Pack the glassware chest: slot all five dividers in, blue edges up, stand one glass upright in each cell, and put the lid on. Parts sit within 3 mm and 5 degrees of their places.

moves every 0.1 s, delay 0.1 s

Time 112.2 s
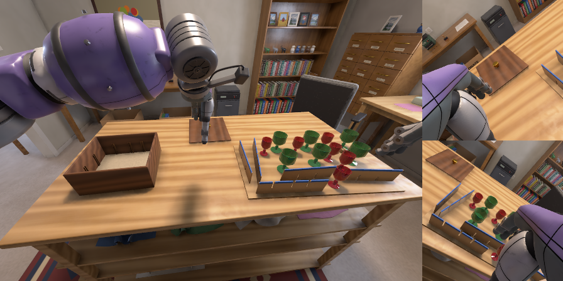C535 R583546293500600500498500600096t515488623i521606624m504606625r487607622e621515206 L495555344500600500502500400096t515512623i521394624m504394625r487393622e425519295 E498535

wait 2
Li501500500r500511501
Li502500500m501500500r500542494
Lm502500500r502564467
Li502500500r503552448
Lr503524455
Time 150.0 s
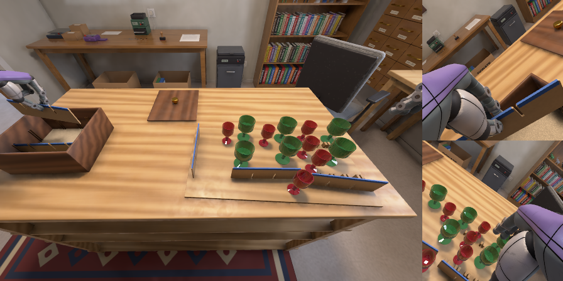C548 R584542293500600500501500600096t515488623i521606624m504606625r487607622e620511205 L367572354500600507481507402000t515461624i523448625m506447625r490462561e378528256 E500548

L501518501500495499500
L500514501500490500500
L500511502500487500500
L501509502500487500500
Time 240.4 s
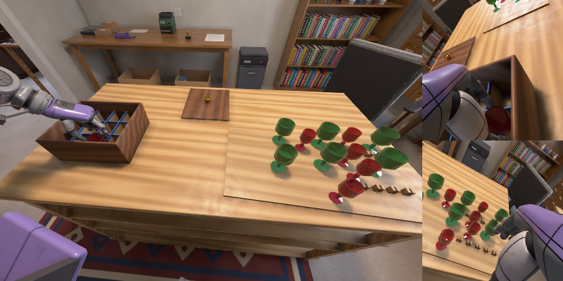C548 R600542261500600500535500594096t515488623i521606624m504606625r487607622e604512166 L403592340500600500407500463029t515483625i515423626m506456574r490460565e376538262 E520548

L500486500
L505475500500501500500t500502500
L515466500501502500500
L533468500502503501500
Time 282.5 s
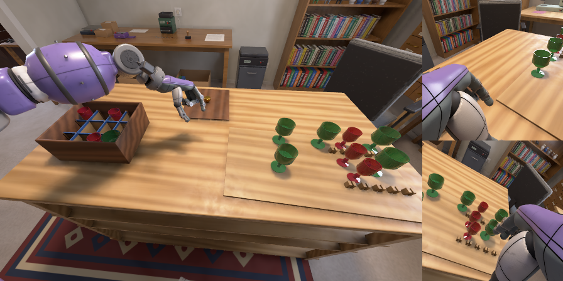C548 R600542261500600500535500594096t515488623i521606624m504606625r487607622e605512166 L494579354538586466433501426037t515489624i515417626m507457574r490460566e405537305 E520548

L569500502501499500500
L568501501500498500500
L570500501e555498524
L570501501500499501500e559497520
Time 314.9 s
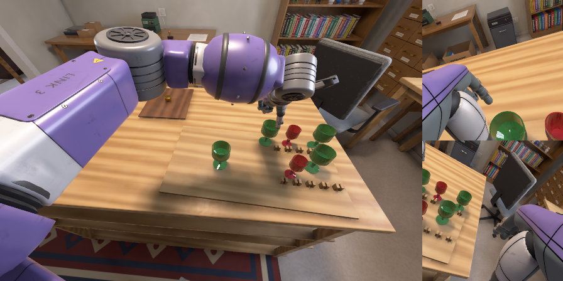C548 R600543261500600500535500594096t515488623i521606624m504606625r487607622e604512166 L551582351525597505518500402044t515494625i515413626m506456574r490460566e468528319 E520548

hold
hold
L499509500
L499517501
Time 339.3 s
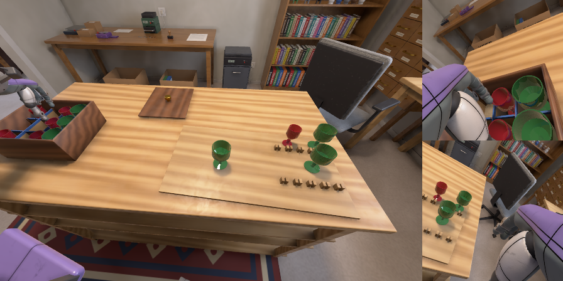C548 R600542261500600500535500594096t515488623i521606624m504606625r487607622e605512166 L366579360500600501537501407043t515493624i515413625m506456574r490460566e375533261 E520548

L567500499e501502503
L568501499
L569501499
L568500499
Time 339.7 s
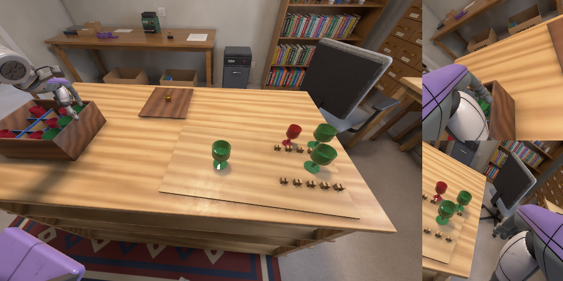C548 R600542261500600500535500594096t515488623i521606624m504606625r487607622e605512166 L394579359500600501537501407044t515494624i515413625m506456574r490460566e376533264 E520548

L569501499499501500500
L567501497
L569500494
L566500490
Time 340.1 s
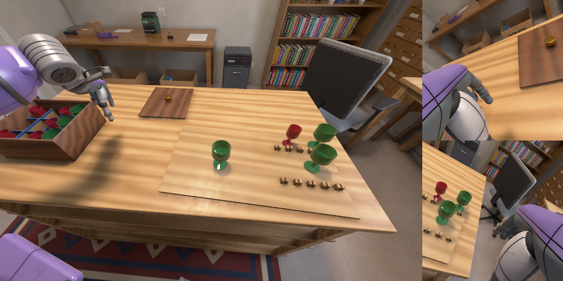C548 R600542261500600500535500594096t515488623i521606624m504606625r487607622e605512166 L423579357500600501536501407044t515494624i515413625m506456574r490460566e381530277 E520548

L566501485e519490535
L565501480e522489536
L563500478e527489538
L563501476e534489541
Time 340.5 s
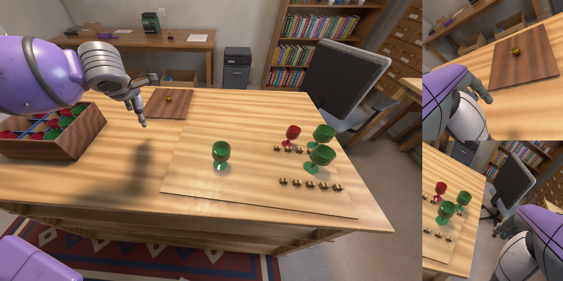C548 R600543261500600500535500594096t515488623i521606624m504606625r487607622e605512166 L450580349500600501536501407044t515494624i515413625m506456574r490460566e391526292 E520548

L563500476500501500500e540489541
L563500476e548490541
L564501475e555492540
L564500475e559492536
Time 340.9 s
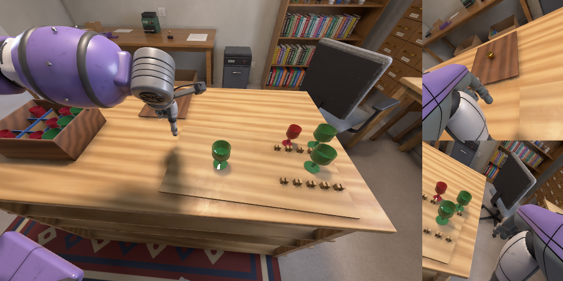C548 R600542261500600500535500594096t515488623i521606624m504606625r487607622e605512166 L476579339500600501535501406044t515494624i515413625m506456574r490460566e410521309 E520548

L563500476e563495531
Re499499499 L560501477e565491523
L553502479499501500500e560486515
L540502485e548481505
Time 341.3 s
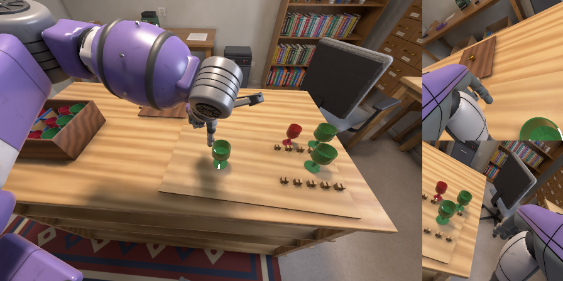C548 R600542261500600500535500594096t515488623i521606624m504606625r487607622e604512166 L500580329500600501535501406044t515494624i515413625m506456574r490460566e437518319 E520548

L525509490e530489503
L511508496e515497501
hold
hold
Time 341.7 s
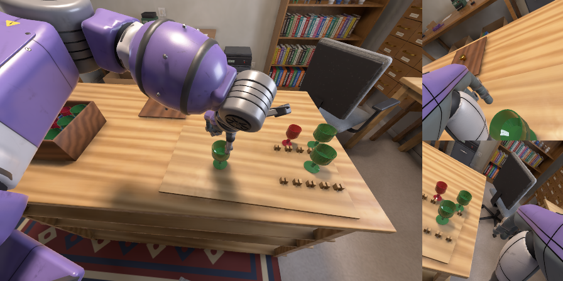C548 R600542261500600500535500594096t515488623i521606624m504606625r487607622e604512166 L507582326500600500534500406044t515494624i515413625m506456574r490460566e446515320 E520548

hold
hold
L500509500
L500518500
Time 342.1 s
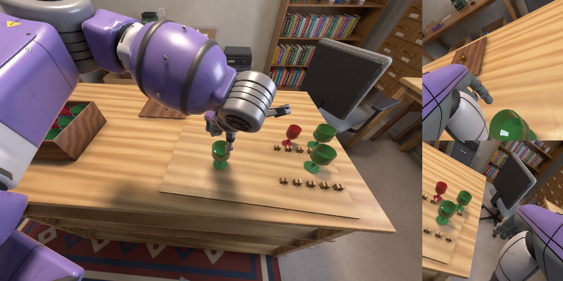C548 R600543261500600500535500594096t515488623i521606624m504606625r487607622e604512166 L507584326500600500534500406044t515494624i515413625m506456574r490460566e446516320 E520548

L500521500
L500517500
L500510500
hold
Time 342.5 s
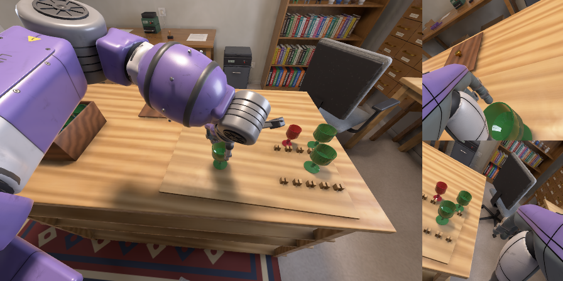C548 R600543261500600500535500594096t515488623i521606624m504606625r487607622e604512166 L507591326500600500534500406044t515494624i515413625m506456574r490460566e447520320 E520548

hold
hold
Lt500494500i500506500
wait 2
Lt500496500i499505500
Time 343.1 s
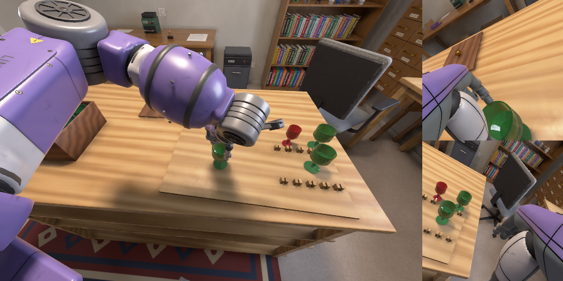C548 R600543261500600500535500594096t515488623i521606624m504606625r487607622e604512166 L507591326500600500534500406037t515489624i515418625m506456574r490460566e447520320 E520548

Lt500501500i499505500
Lt500499500i500502500
Lt500494500i501505500m500500499r500500499
Lt501487499i502509499m500500497r500500497
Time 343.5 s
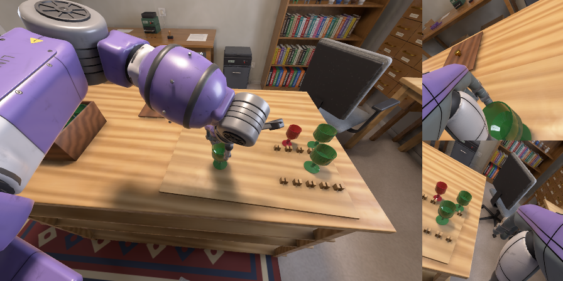C548 R600543261500600500535500594096t515488623i521606624m504606625r487607622e605512166 L507591326500600500534500406036t515490624i515420625m506456574r490460566e447520320 E520548

L500495500t501486499i501512499
L500486500t501486498i501514498m500500497r500500497
L500472500m500500497r500500497e497482497
Re499497499 L500458499m500500497e495474495
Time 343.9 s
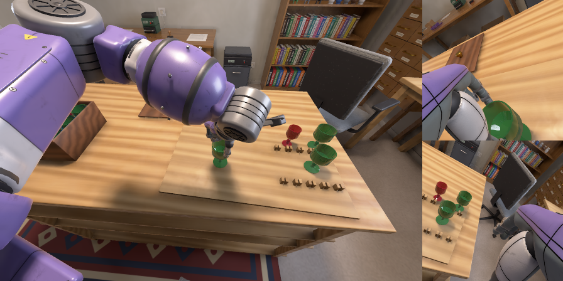C548 R600543261500600500535500594096t515488623i521606624m504606625r487607622e604512166 L507587326500600500534500406033t515487624i515421625m507456570r490460563e446519320 E520548

L500447500m500500497r500500497e494463491
L499445500e492460488
L488448503500499500500m500500497r500499497e481465486
L467461506500497500500e462481486
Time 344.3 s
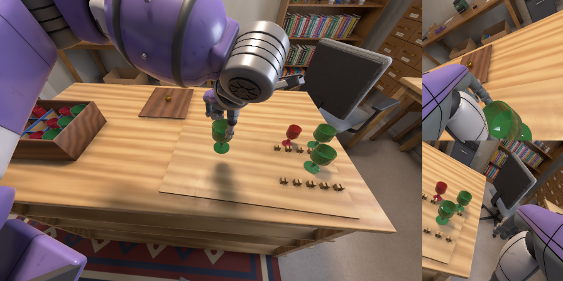C548 R600542261500600500535500594096t515488623i521606624m504606625r487607622e604512166 L505563327500600500535500406033t515487624i515421625m507456567r490459559e441502315 E520548

L447478510500496500500m500500497r500499498e444497485
L436491513500496500500e436508481
L432499514500496500500m500499498r500499498e434515475
L432501513500496501500
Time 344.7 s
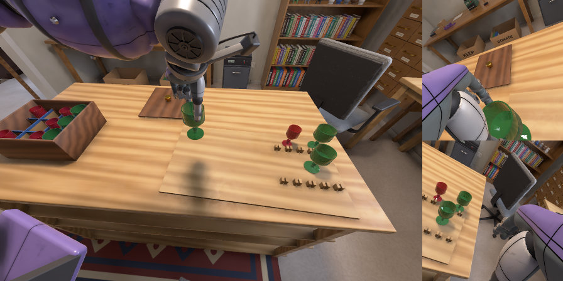C548 R600543261500600500535500594096t515488623i521606624m504606625r487607622e604512165 L481558332501600501540500408034t515487624i515421625m507456564r490458557e415504307 E520548

L432501513500496501500
L431501514500495501500
L431501514500495500500
L431500513500495500500
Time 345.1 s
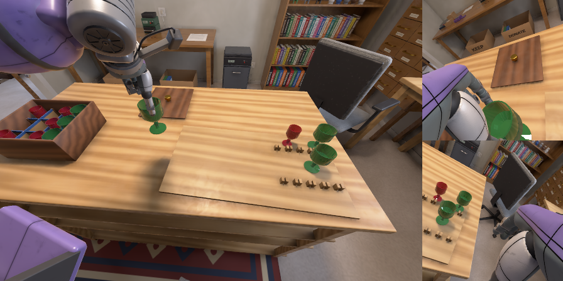C548 R600542261500600500535500594096t515488623i521606624m504606625r487607622e604512165 L452558338501600500546500411034t515487624i515421625m507455563r490458556e392516292 E520548

L431500513500495500500
L431500514500495501500
L431501514500496501500
L431500514500496501500
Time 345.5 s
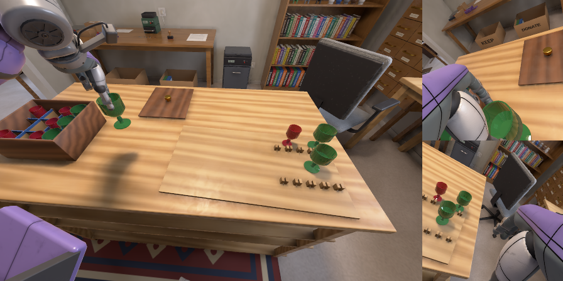C548 R600542261500600500535500594096t515488623i521606624m504606625r487607622e604512166 L423558344501600500551499414034t515487624i515421625m507455563r490458556e380529274 E520548

L432500513500495501500
L431500513501495501500
L432501514501496501500
L432501514500496500500
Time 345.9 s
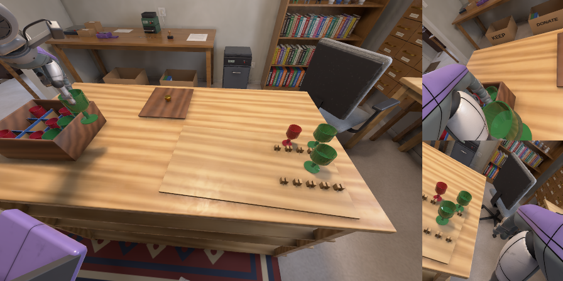C548 R600542261500600500535500594096t515488623i521606624m504606625r487607622e604512166 L394558349500600500557500418034t515487624i515421625m507455563r490458556e376534264 E520548

L433500514500495500500
L432499514501495501500e501501502
L432499515501496501500
L433500515501496501500
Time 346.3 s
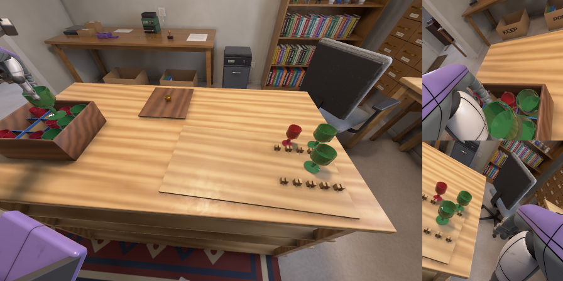C548 R600542261500600500535500594096t515488623i521606624m504606625r487607622e604512166 L366559355501600499562499422034t515487624i515421625m507455563r490458556e376534264 E520548

L436500515501496501500
L443501513501496501500
L457504510501497501500
L477510507
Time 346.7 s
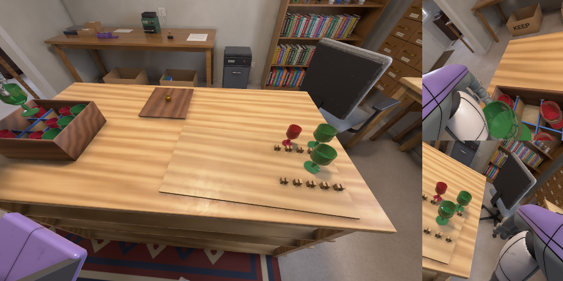C548 R600542261500600500535500594096t515488623i521606624m504606625r487607622e604512165 L342560359501600500566499425034t515487624i515421625m507455563r490458556e379530271 E520548

L492510505
L499505503
hold
hold
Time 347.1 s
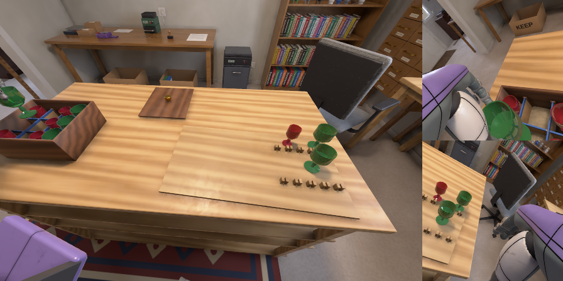C548 R600542261500600500535500594096t515488623i521606624m504606625r487607622e604512166 L339563361500600500566500425034t515487624i515421625m507455563r490458556e379529272 E520548

hold
hold
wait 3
L501507500t500486499r500499500
L501516500501500500500
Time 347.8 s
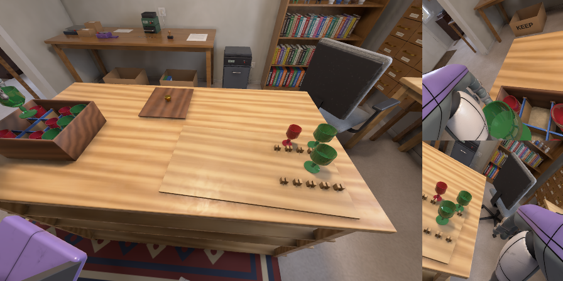C548 R600542261500600500535500594096t515488623i521606624m504606625r487607622e604512166 L339563361500600500566500425034t515487624i515421625m507455563r490458556e379529272 E520548

L500524499
L500529499
L500532500
L500532500
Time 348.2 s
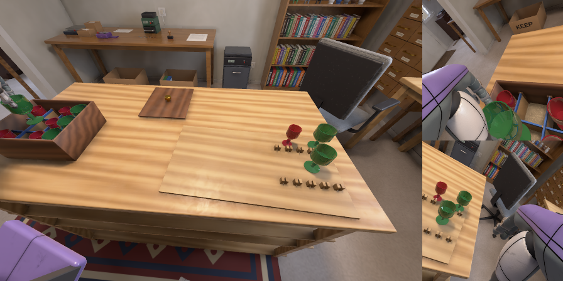C548 R600542261500600500535500594096t515488623i521606624m504606625r487607622e604512166 L340574360500600501566501425034t514487624i515421625m507455563r490457556e378531270 E520548

L500528500
L500523500
L501520500
L500517500
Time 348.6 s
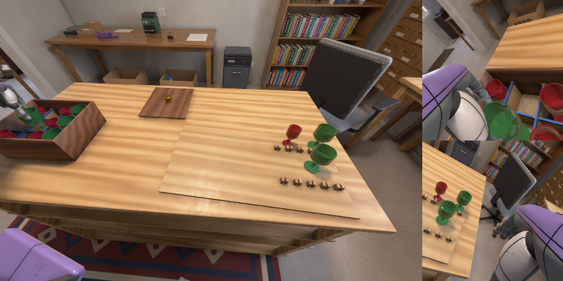C548 R600542261500600500535500594096t515488623i521606624m504606625r487607622e604512166 L340585361500600501566501425034t514487624i515421625m507455563r490457556e378532270 E520548

L500514500
L500511500
L500506500
hold
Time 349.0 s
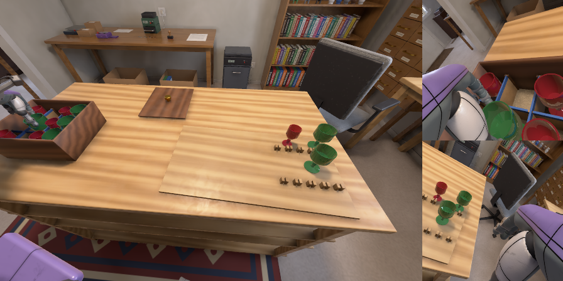C548 R600542261500600500535500594096t515488623i521606624m504606625r487607622e604512166 L340591361500600501566501425034t514487624i515421625m507455563r490457556e378532271 E520548

hold
Lt501493499i501507499
Lt499500500i500501500
Lt500501500i500499500
Lt500502500i500498500
Lt500502500i500498500
Lt500503500i500498500
Lt500503500i500497500
Lt501501500m500501505r500502504
Lm500500506r500501505
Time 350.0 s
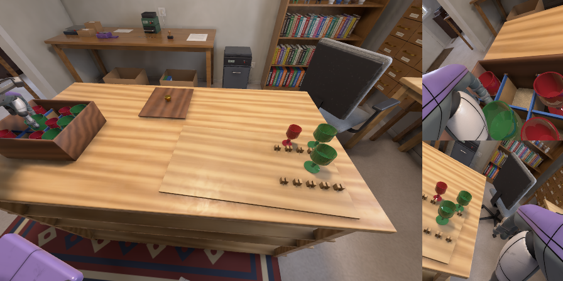C548 R600542261500600500535500594096t515488623i521606624m504606625r487607622e604512166 L340591361500600501566501425041t514492624i515416625m507456564r490457556e378532271 E520548

Lm500500506r500501505
Lm500500506r500501506
Lm500501505
Lr500501504
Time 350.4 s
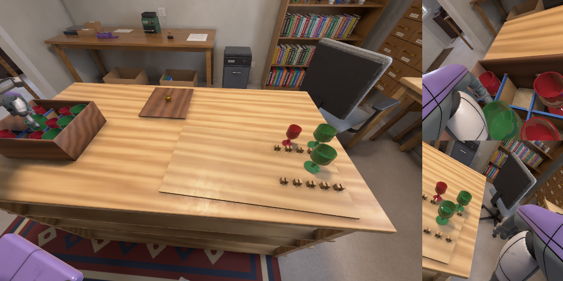C548 R600542261500600500535500594096t515488623i521606624m504606625r487607622e604512166 L340591361500600501566501425040t515491624i515416625m507456572r490459564e378532271 E520548

Lm500500502
hold
L500495500
L500486500
L508477499500501500500
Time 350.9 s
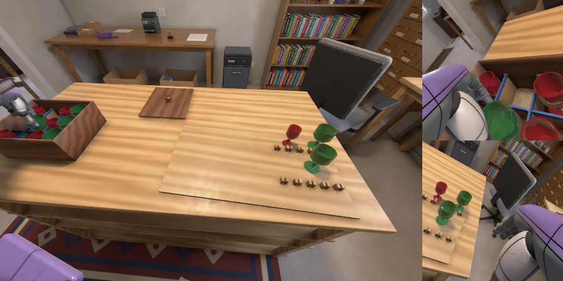C548 R600542261500600500535500594096t515488623i521606624m504606625r487607622e604512166 L340589361500600501566501425040t515491624i515416625m507456574r490459566e378532270 E520548

L523470499500504500500
L542474499500507500500
L558486498500510500500
L568497497499512500500
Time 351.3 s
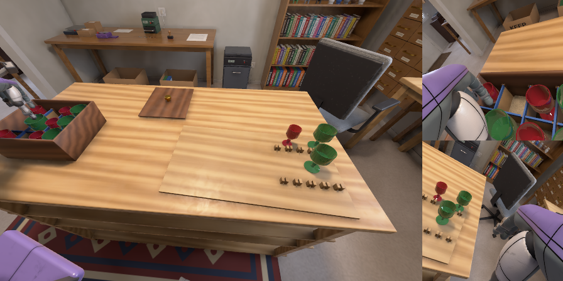C548 R600542261500600500535500594096t515488623i521606624m504606625r487607622e604512166 L352579360500600502561502421040t515491624i515416625m507456574r490459566e376532264 E520548

L573501497499513500500e499503492
L573502497499513500500e500504498
L573502497500513499500
L573501497499513499500
